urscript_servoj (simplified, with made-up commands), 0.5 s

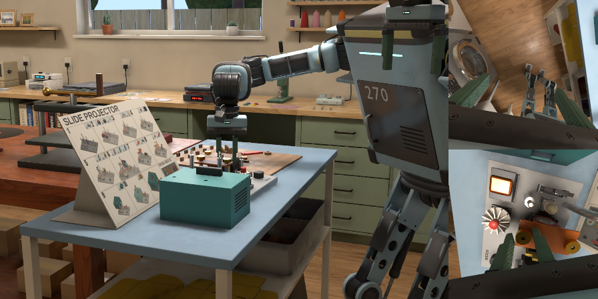R joints 93 42 -81 99 77 -90 171, 499 -213 908, 0 0 -100, 90 -43 0, 32. L joints 143 68 -86 122 -59 111 -110, 333 313 1198, 0 0 -100, 15 -99 0, 110. Torso joints 458. Base. Camera 1175 1206 1282, -42 -88 -22, -90 43 0
right: servoj([1.6275, 0.7317, -1.4092, 1.7289, 1.3498, -1.5652, 2.9906])
right: rq_move(182)
left: servoj([2.4948, 1.1782, -1.5047, 2.1380, -1.0357, 1.9348, -1.9236])
left: rq_move(0)
set_torso([0.458])
set_base([0.000, 0.000, 0.0000])

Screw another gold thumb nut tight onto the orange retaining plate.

right: servoj([1.6534, 0.7341, -1.4460, 1.7272, 1.3678, -1.5433, 2.5126])
